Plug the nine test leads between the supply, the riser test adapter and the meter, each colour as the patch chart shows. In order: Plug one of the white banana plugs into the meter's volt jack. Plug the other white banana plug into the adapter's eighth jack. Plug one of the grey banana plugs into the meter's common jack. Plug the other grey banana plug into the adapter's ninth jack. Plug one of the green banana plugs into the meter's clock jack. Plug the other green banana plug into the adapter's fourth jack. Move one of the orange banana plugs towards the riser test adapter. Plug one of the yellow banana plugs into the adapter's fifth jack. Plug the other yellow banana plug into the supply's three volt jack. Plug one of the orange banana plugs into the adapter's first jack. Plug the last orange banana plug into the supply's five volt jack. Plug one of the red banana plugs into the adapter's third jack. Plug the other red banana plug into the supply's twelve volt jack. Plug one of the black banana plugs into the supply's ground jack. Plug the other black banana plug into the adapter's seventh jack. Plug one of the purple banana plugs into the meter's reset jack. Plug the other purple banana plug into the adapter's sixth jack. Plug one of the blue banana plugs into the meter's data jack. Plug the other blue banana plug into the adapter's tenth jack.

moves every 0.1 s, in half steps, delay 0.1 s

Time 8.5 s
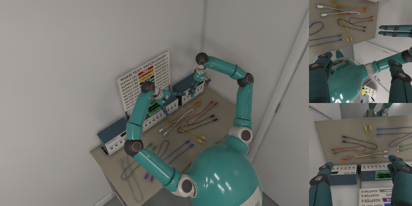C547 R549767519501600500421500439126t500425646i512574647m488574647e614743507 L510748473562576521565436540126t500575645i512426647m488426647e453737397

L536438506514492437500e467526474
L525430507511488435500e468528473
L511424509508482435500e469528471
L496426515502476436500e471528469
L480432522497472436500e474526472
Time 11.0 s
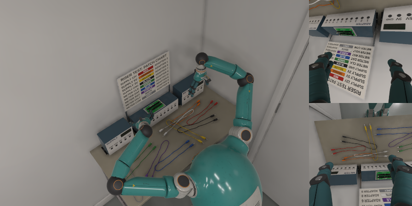C547 R549767519501600500421500439126t500425646i512574647m488574647e614743507 L455785472478559578409518462126t500575645i512426647m488426647e432766362

L491566427464482494500e500508490
L495556432465484496500
L495546438470486497500
L496536444474488497500
L498530450478490498500
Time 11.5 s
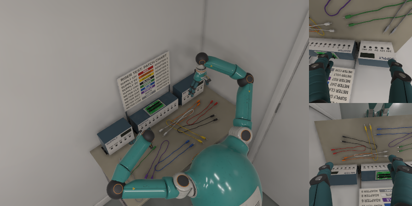C547 R549767519501600500421500439126t500425646i512574647m488574647e614743507 L453801454472579554417508445126t500575645i512426647m488426647e432767359

L500522462483494499500
L499516472486496499500
L498510480490496500500
hold
hold
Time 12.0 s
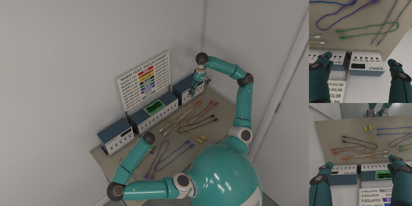C547 R549767519501600500421500439126t500425646i512574647m488574647e614743507 L452807444469586540421500439126t500575645i512426647m488426647e432767357

L500500500
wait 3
R498502499499498502500
R494506495496494505500
R489512491495488506500
R481516488491484508500
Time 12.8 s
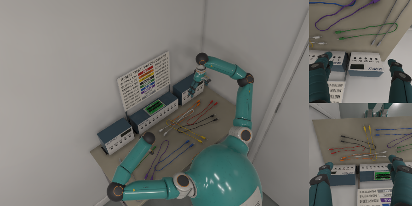C547 R548769518498600497424497435126t500425646i512574647m488574647e614744507 L452807444469586540421500439126t500575645i512426647m488426647e432767357

R477520484487480513500e508506503
R475524480486476517500e513508503 Le496506505
R473524473486472522500e513512505
R466526468482470524500e511518509
R463524463481468528500e514518508
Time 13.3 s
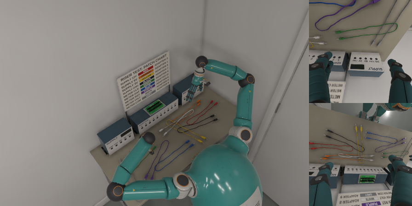C547 R540775511484597481444475421126t500425646i512574647m488574647e617747509 L452807444469586540421500439126t500575645i512426647m488426647e432768357

R462522458480468532500e518518506
R462518455479468537500e519522508
R460514454477468543500e522524507
R459508452476472547500e525524507
R459502452476476550500e526526505
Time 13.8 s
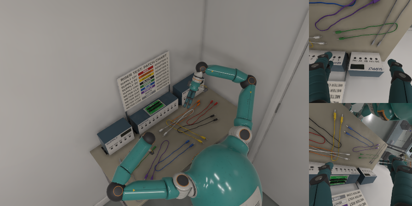C547 R528779498460580455483445418126t500425646i512574647m488574647e622753511 L452807444469586540421500439126t500575645i512426647m488426647e432768357

R461494456479482552500e526528505
R460490464480490555500e530530503
R461482475481498556500e533526500
R463482489484506556500e530528501
R465478503487514556500e532526497
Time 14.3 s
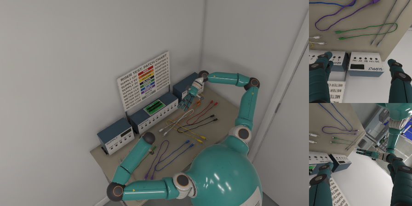C547 R518775489435547440518433428126t500425646i512574647m488574647e628759512 L452807444469586540421500439126t500575645i512426647m488426647e432768357

R465476516488524551500e528524497
R465472528490532545500e524518496
R466466540493538538500
R467462548494542531500
R468460554494546523500
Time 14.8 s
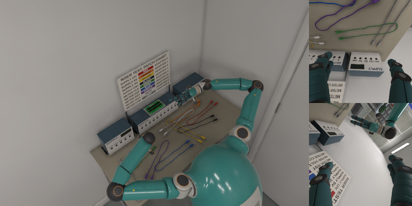C547 R506765498407506464524438426126t500425646i512574647m488574647e635765511 L452807444469586540421500439126t500575645i512426647m488426647e432768357

R473464557495548516500
R480474558494548511500
R487490559493546502500e496498502
R496506558493546492500e493498502
R503524551495544483500e496498502
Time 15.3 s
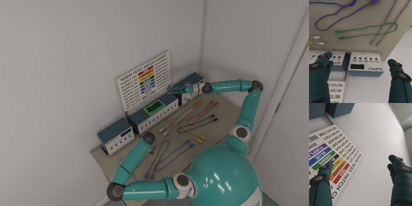C547 R501761515400500507494435424126t500425646i512574647m488574647e634765512 L452807444469586540421500439126t500575645i512426647m488426647e432767357

R511540547496540476500e495502503
R519548538496534469500e495502503
R528560529496530463500e495504503
R535566517497526462500e496502502
R539568508496522459500e495502503
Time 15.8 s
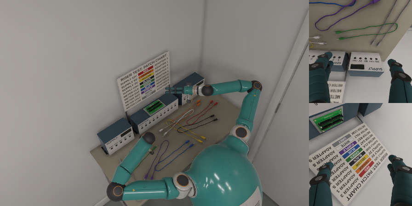C547 R508776525412529537453441434126t500425646i512574647m488574647e633766512 L452807444469586540421500439126t500575645i512426647m488426647e432768357

R546566500497518455500e492500504
R549566495497514455500e493498502
R553562488497508455500e496500502
R554556484496504456500e495504503
R553550481498502458500e492502504
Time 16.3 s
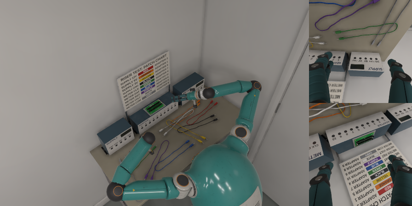C547 R523794523436563544427466442126t500425646i512574647m488574647e632767513 L452807444469586540421500439126t500575645i512426647m488426647e432768357

R552544479496500459500e492500504
R549538480496498463500e493500502
R546532483497498468500e496500502
R544526483498498470500e496500502
R538520484497496475500e497500500
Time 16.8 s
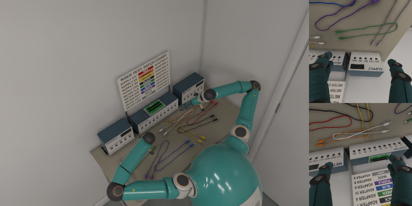C547 R537804517459581542420490441126t500425646i512574647m488574647e632767513 L452807444469586540421500439126t500575645i512426647m488426647e432768357

R530514488499496479500e496500502
R523510490500498484500e496500502
R516508492499498489500
R508504496
R503500500500500497500
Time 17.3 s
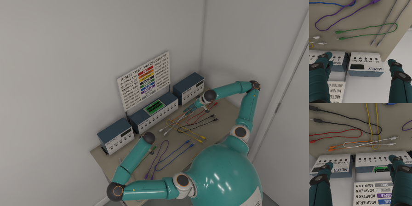C547 R543807515469586540421500438126t500425646i512574647m488574647e631767514 L452807444469586540421500439126t500575645i512426647m488426647e432768357

hold
hold
R500476487494500495500t500504500i500496500m500496500 L512476497494500495500t500496500i500504500m500504500
R501450473485500490500t500512500i500488500m500488500 L526450493486500489500t500488500i500512500m500512500
R504432462480500487500t500512500 L535430492481500485500t500488500i500512500m500512500
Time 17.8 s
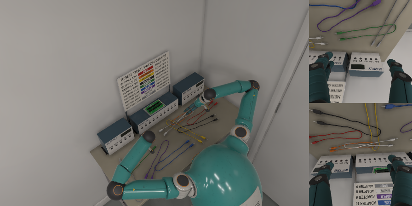C547 R543802512472590535421500439121t500430646i512568647m488568647e628765514 L455802443473589535421500439121t500570646i512432647m488432647e432766360

R505422458478500483500t500510499i500489499m500489499 L539420490478500483500t500490500i500511500m500511500
R503416454476500482500t500507500i500489500m500489500 L543414488476500482500t500493500i500511500m500511500e514458554
R503416454476500482500t500506500i500489500m500489500 L543416488475500483500t500495500i500511500m500511500e518454552
R505420455479500481500t500505500i500488500m500488500e453450486 L541418486477500484500t500495500i500511500m500511500e523450546
R504426460481500482500t500506500i500489500m500489500e464442477 L537426488480500484500t500494500i500511500m500511500e528448532
